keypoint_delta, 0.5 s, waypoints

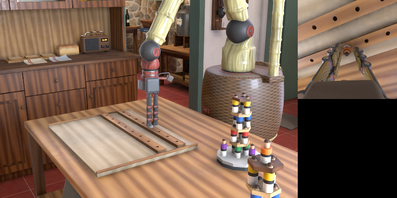R 0 477 1362, 0 100 0, -23 0 97, 34. Base. Camera 537, 0 28 96, 100 2 0

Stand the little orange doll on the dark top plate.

R500503501491500532507500465 B500500500
